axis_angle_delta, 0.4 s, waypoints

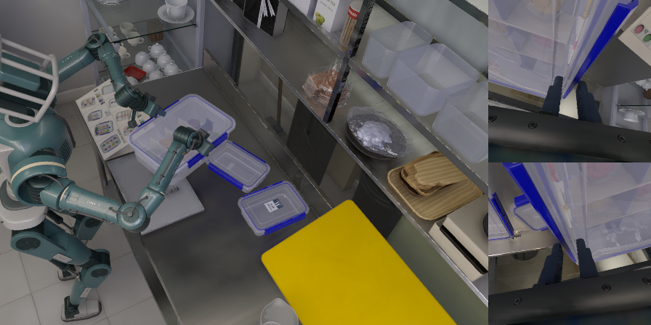R 615 -174 283, 54 38 -75, -48 87 9, 21. L 496 43 283, 62 26 -74, -48 87 -11, 21. Base. Camera 197 -1210 1508, 32 57 -76, 92 -37 11

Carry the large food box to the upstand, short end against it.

right position: -0.1 0.1 0.2; rotation: 0.97 0.23 0.06 0.4; gripper: 1.0
left position: -0.1 -0.1 0.2; rotation: -0.55 -0.70 -0.46 0.8; gripper: 1.0
base: -0.2 0.9 1.0
